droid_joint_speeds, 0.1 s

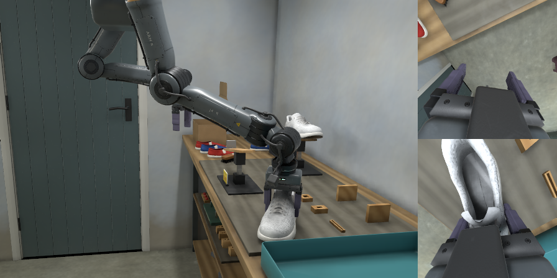R joints 11 -9 28 67 14 -71 -102, 444 -324 56, 7 12 -99, 88 -48 0, 73. L joints -39 -4 5 128 6 -89 -45, 210 272 199, 0 0 -100, -55 -84 0, 94. Torso joints 727. Base. Camera 65 -1234 463, 17 96 -21, 99 -17 2

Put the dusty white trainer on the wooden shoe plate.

[-0.04, 0.07, 0.05, 0.31, -0.04, -0.35, -0.04, 0.29, 0.00, 0.00, 0.00, 0.00, 0.00, 0.00, 0.00, 0.00, 0.000, 0.000, 0.000, 0.00]
